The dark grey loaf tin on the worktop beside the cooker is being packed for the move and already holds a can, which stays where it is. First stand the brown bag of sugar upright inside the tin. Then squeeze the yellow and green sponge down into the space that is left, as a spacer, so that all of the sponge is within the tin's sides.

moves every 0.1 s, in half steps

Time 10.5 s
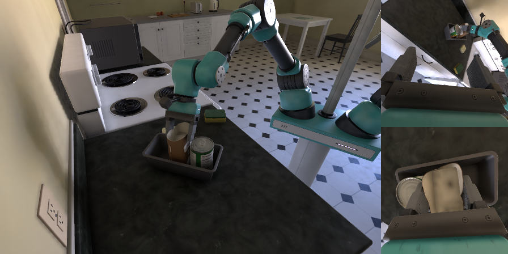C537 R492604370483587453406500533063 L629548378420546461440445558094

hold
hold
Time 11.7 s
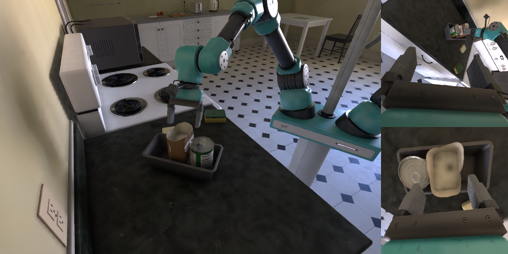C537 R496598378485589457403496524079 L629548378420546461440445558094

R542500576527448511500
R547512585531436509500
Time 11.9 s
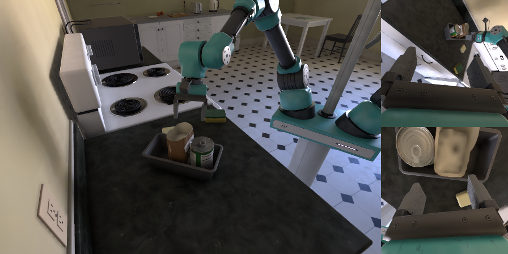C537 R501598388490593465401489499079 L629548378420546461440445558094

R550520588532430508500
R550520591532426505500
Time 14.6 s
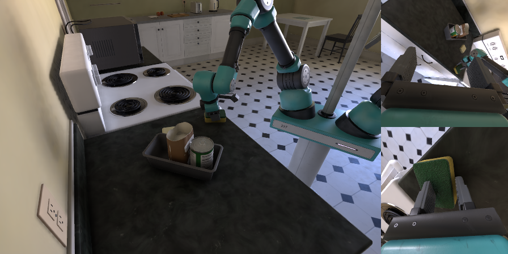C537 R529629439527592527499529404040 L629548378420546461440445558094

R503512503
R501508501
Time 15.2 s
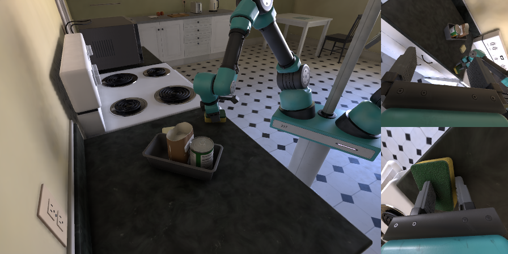C537 R529631439526593527499528404034 L629548378420546461440445558094

hold
hold
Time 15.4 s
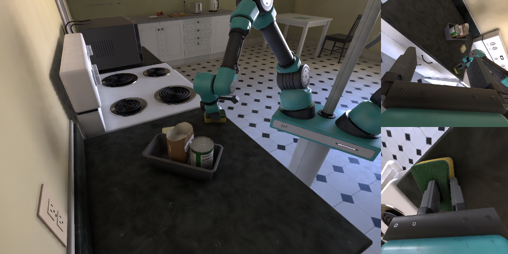C537 R529631439526593527499528404019 L629548378420546461440445558094

hold
R500504500
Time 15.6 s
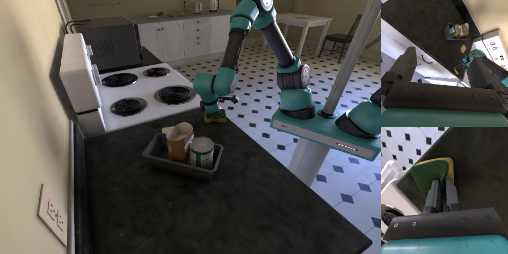C537 R529631439526593527499528404011 L629548378420546461440445558094

hold
hold
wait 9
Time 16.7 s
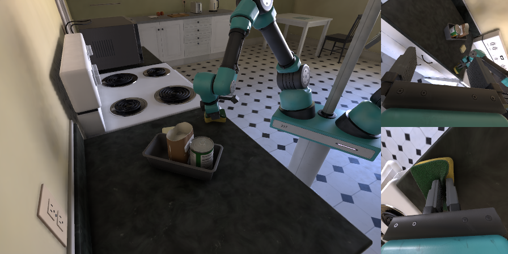C537 R529631439526593527499528404010 L629548378420546461440445558094

R500498500
R499490496500504500500
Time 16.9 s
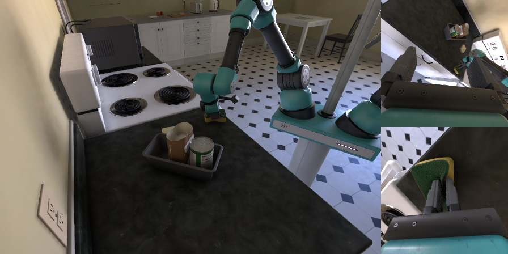C537 R529630439526593527499528404010 L629548378420546461440445558094

R491476484500512503500
R480464470498520507500
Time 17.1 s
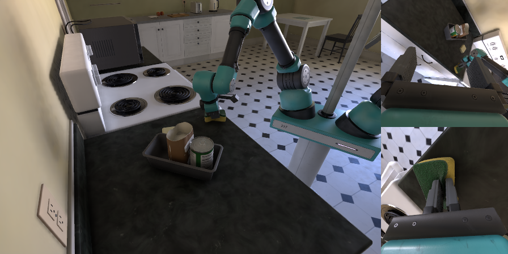C537 R528628438526593526495528404010 L629548378420546461440445558094

R463456452495536510500
R445452439495552513500
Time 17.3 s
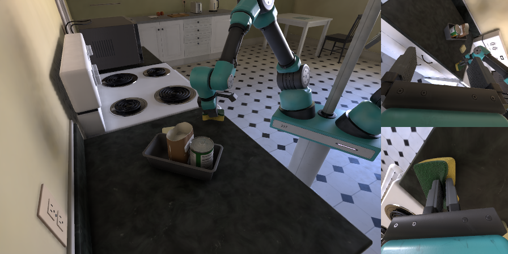C537 R525623433526594521482526405010 L629548378420546461440445558094

R427452437495564513500
R415456440493572513500
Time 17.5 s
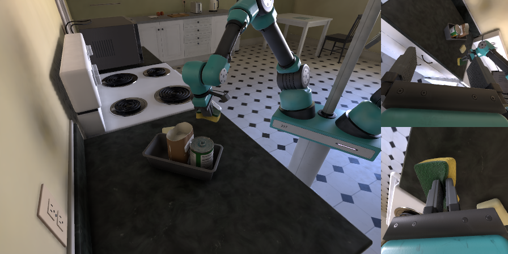C537 R517618425525596513459523412010 L629548378420546461440445558094

R407462448493576510500
R399466455493578507500
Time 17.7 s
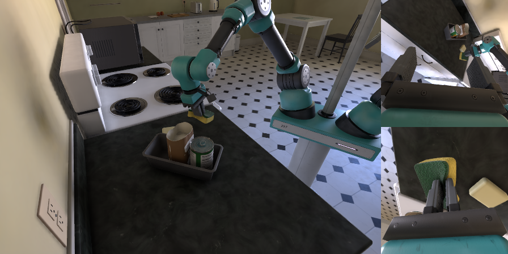C537 R510615421524597506440520422010 L629548378420546461440445558094

R395472459491578503500
R398476459490578501500
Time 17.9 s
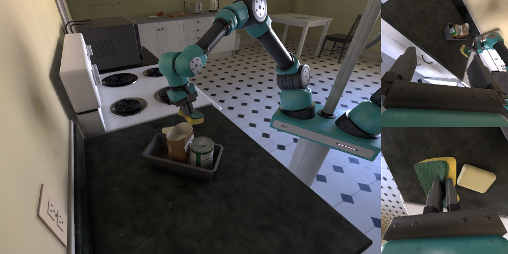C537 R496610415522597494416516449010 L629548378420546461440445558094

R400480449490578498500
R406484438487576495500
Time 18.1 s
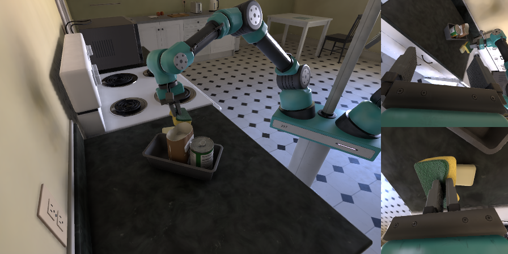C537 R485608409520597484404515475010 L629548378420546461440445558094

R420490421486570491500
R439494409485564490500
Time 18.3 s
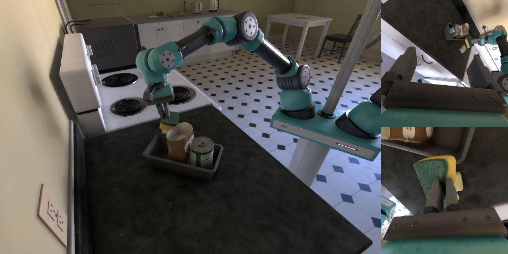C537 R476606401517595474402518501010 L629548378420546461440445558094

R460500405486554488500
R477500412488542490500
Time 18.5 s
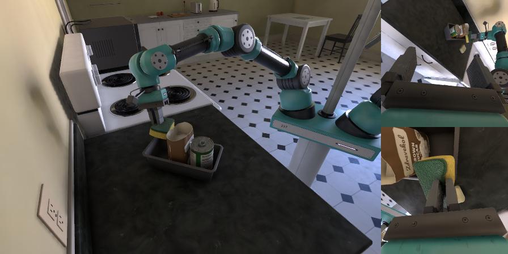C537 R472606393515593468404522517010 L629548378420546461440445558094

R491502432490526493500
R497502456494514497500
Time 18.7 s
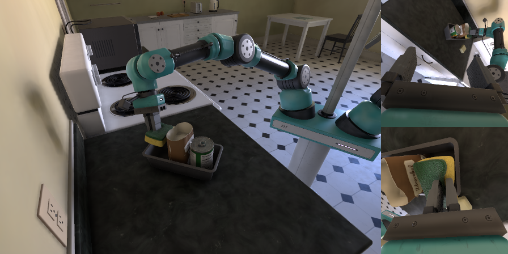C537 R470606383514591461409527530010 L629548378420546461440445558094

R499502479496506498500
hold
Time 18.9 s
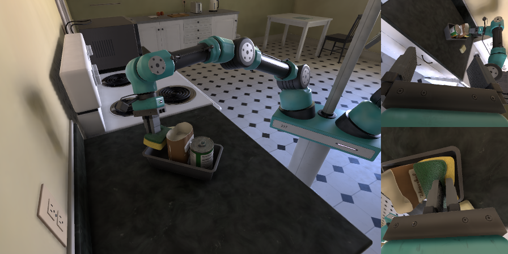C537 R470606380514590460410528532010 L629548378420546461440445558094

R500500500500500500500
hold
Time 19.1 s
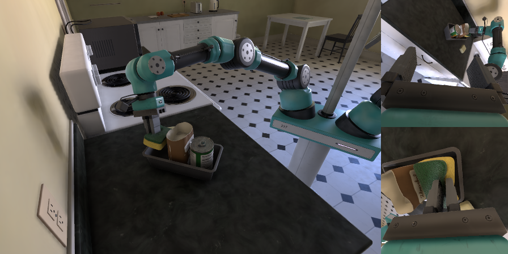C537 R470606380514590459410528533010 L629548378420546461440445558094

R500502500
R503506500
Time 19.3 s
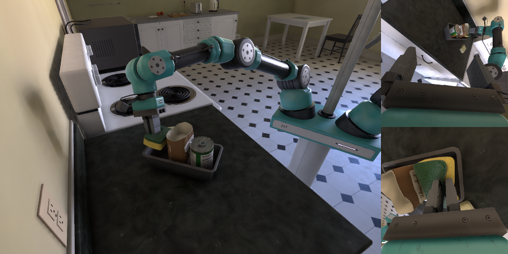C537 R470606380513590460410528533010 L629548378420546461440445558094

R506510497501500501500
R506516495501500504500
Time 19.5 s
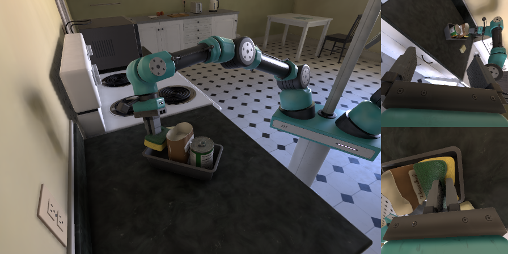C537 R471608380513591460410527533010 L629548378420546461440445558094

R507524493503500506500
R509532495503500509500
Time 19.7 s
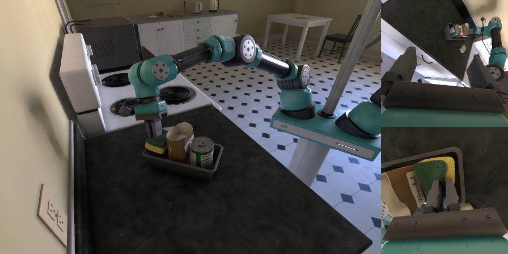C537 R472610379511591461409525533010 L629548378420546461440445558094

R509536495504500510500
R507538496504500510500
